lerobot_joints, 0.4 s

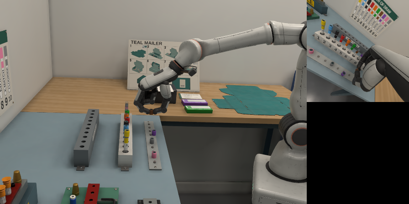R joints -9 -3 110 6 40 -35, 607 140 79, 5 1 -100, 92 39 5, 1, tips 25 49 154, 26 81 156, 9 62 95, -14 58 85, -30 58 77. Torso joints 337. Camera 268 1183 514, 29 -90 -33, -95 -32 6
{"j1.pos": -8.7, "j2.pos": -2.6, "j3.pos": 110.4, "j4.pos": 5.7, "j5.pos": 39.9, "j6.pos": -35.0, "grip.pos": 1, "thumb_x.pos": 24.7, "thumb_y.pos": 49.0, "thumb_z.pos": 153.9, "index_x.pos": 25.8, "index_y.pos": 81.1, "index_z.pos": 156.2, "middle_x.pos": 9.1, "middle_y.pos": 62.0, "middle_z.pos": 94.9, "ring_x.pos": -14.1, "ring_y.pos": 57.7, "ring_z.pos": 84.7, "little_x.pos": -30.3, "little_y.pos": 57.8, "little_z.pos": 76.7, "t1.pos": 337.0}

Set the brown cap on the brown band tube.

{"j1.pos": -12.9, "j2.pos": 9.1, "j3.pos": 86.9, "j4.pos": -10.8, "j5.pos": 63.0, "j6.pos": -29.5, "grip.pos": 0, "thumb_x.pos": 25.4, "thumb_y.pos": 55.3, "thumb_z.pos": 151.7, "index_x.pos": 26.9, "index_y.pos": 74.1, "index_z.pos": 153.2, "middle_x.pos": 9.2, "middle_y.pos": 63.0, "middle_z.pos": 89.3, "ring_x.pos": -14.8, "ring_y.pos": 60.2, "ring_z.pos": 80.1, "little_x.pos": -30.5, "little_y.pos": 59.6, "little_z.pos": 72.6, "t1.pos": 336.9}
